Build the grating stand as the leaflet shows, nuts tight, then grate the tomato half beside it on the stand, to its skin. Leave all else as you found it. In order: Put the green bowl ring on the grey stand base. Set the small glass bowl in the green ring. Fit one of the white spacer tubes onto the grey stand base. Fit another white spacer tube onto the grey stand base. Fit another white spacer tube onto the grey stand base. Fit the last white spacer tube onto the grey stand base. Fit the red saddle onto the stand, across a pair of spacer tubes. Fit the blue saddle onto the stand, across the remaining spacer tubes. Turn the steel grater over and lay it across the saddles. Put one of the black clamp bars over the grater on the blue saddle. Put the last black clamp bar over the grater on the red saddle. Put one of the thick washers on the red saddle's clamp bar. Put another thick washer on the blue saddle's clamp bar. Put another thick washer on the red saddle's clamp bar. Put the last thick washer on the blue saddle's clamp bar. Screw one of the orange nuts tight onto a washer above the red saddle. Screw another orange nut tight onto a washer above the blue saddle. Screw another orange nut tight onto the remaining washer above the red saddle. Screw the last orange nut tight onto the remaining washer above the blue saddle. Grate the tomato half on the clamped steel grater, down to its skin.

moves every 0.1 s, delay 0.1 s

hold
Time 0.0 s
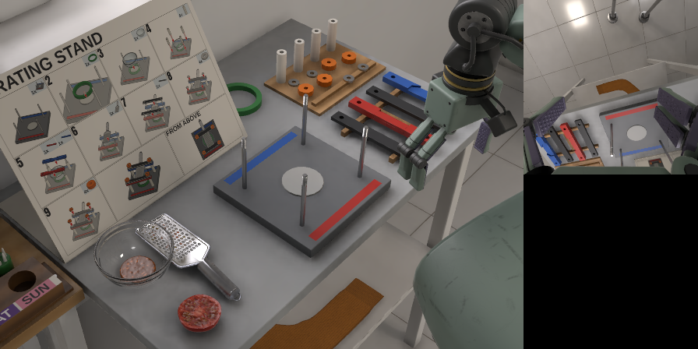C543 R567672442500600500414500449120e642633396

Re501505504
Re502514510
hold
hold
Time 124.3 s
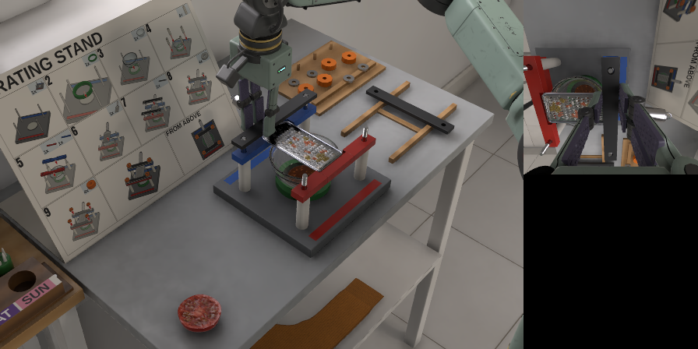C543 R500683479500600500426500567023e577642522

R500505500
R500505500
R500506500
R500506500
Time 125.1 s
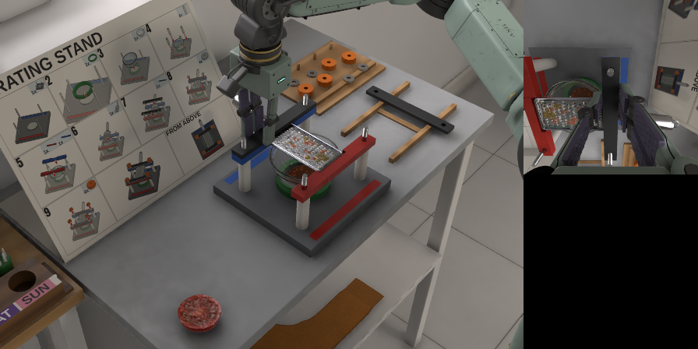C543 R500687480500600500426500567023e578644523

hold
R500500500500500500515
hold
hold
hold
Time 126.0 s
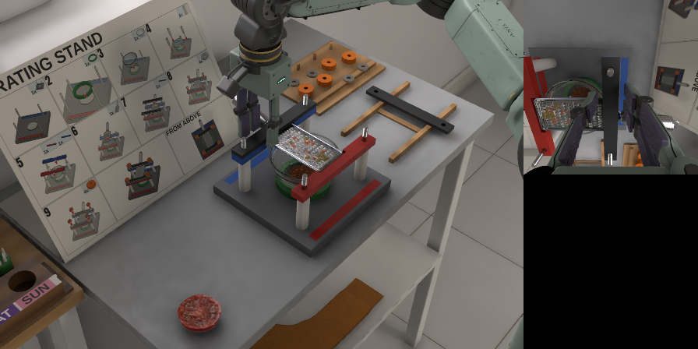C543 R500687480500600500426500567038e578644523

R504481502500497500500
R511473507500493500500
R521476514500488500500
R531487520500482500500e536490508
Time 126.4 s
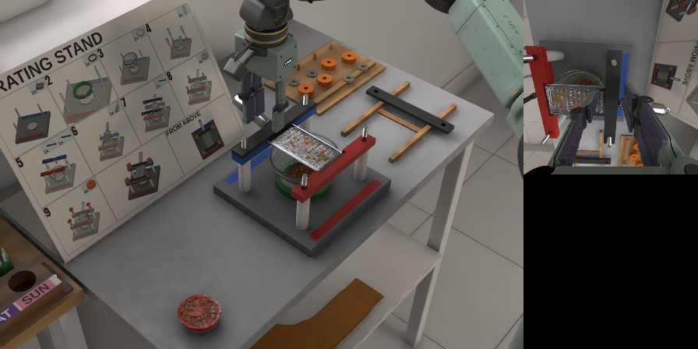C543 R505678482500600500420500560038e582640523

R539497525500476500500e545497511
R544500527500473500500e551501511
R547500529499472499500e554504509
R548500530500471499500e557500504
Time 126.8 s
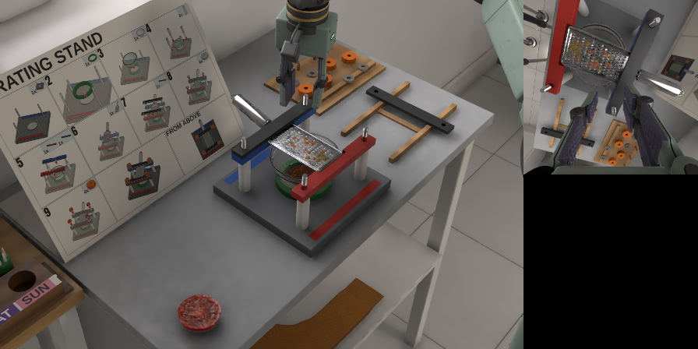C543 R522677494499600500404499527038e603640528

R547501530500471499500e557500500
R547503529500471499500e558498495
R548506529500471499500e559499491
R546511528500473500500e555504489
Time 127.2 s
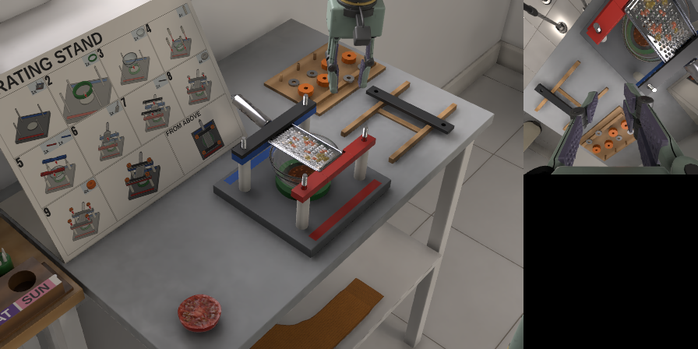C543 R542678506499600500401499485038e628640526

R544516528500473499500e552505487
R543521527500473499500e548511486
R541525526500474499500e546510483
R541528525500475500500e544515482
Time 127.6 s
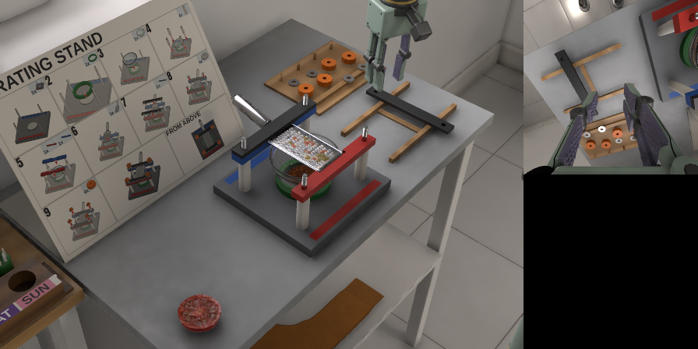C543 R560687517500600499414499449038e649644520

R537531524500478500500e538510481
R531534519500481499500e530513485
R521534513501487499500e520517491
R511530507501493500500e511517496
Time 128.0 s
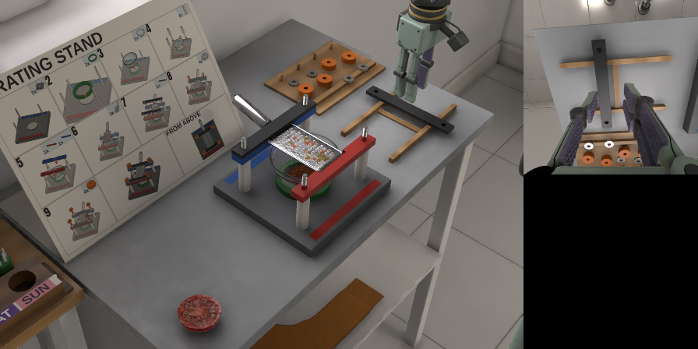C543 R573699525500600499429500429038e660648515

R503520502
R501510500500499500500
R500502500
hold
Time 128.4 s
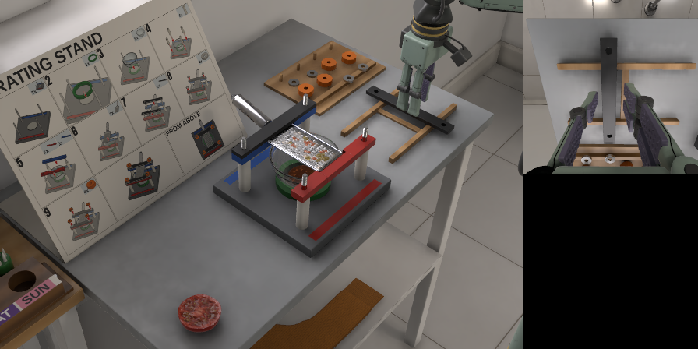C543 R574706526500600500432500426038e664654514

hold
hold
R500505501
R501510502
R501513502
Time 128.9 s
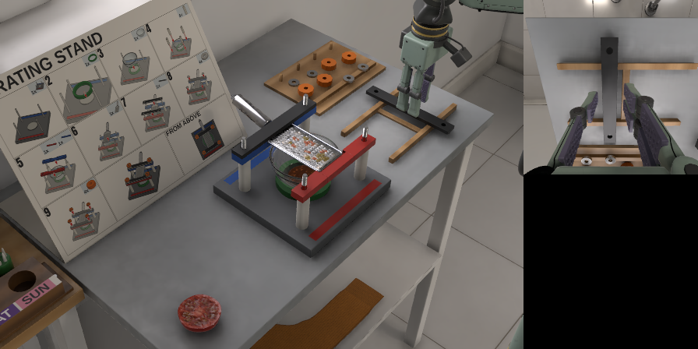C543 R574708527500600500432500426038e664654514

R501512501
R500507500
hold
R500500500
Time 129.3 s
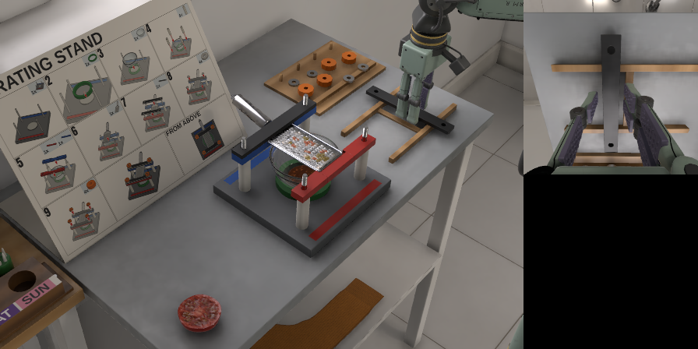C543 R575711527500600500432500426038e664656514

R500500500500500500462
hold
hold
hold
hold
